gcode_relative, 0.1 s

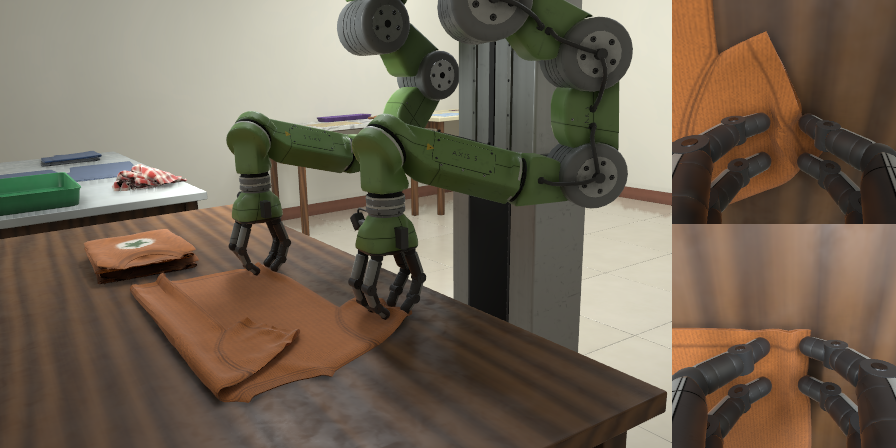R 351 -159 796, 0 0 -100, -98 -17 0, 22, tips 18 -18 146, 18 20 146, -18 19 146, -18 -19 146. L 218 151 796, 0 0 -100, -98 -17 0, 22, tips 18 19 146, 18 -19 146, -18 -18 146, -18 20 146. Base. Camera 592 994 1156, -32 -92 -24, -94 34 -5

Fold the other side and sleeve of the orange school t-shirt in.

T1 G91 G1 X1.8 Y0.6 Z0.1 A0.0 B0.0 C0.0 S16.2
T2 G91 G1 X1.6 Y0.2 Z0.0 A0.0 B0.0 C0.0 S17.8
T2 M100 (thumb) 0.0 1.1 0.0
